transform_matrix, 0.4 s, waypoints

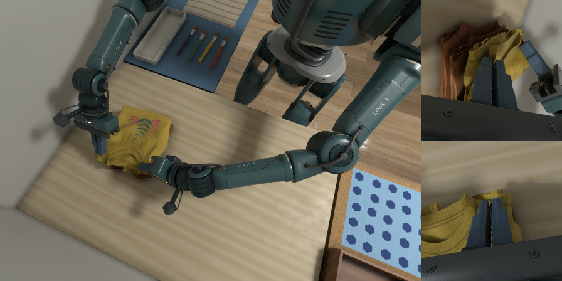R 691 -236 81, 51 26 -82, 35 -93 -7, 4. L 637 -98 79, 34 -79 -51, 20 -46 86, 3. Base. Camera 631 146 684, -29 -25 -93, -68 74 1
right matrix: 0.785 0.349 0.512 0.691 0.249 -0.934 0.255 -0.236 0.567 -0.073 -0.820 0.081; gripper: 0.004
left matrix: 0.919 0.199 0.340 0.637 0.394 -0.464 -0.793 -0.098 0.000 0.863 -0.505 0.079; gripper: 0.003
base: 0.000 0.000 0.000

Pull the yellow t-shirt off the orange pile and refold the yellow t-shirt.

right matrix: 0.801 0.338 0.494 0.690 0.154 -0.914 0.376 -0.239 0.578 -0.225 -0.784 0.094; gripper: 0.000
left matrix: 0.919 0.199 0.340 0.637 0.394 -0.463 -0.794 -0.098 0.000 0.864 -0.504 0.079; gripper: 0.000
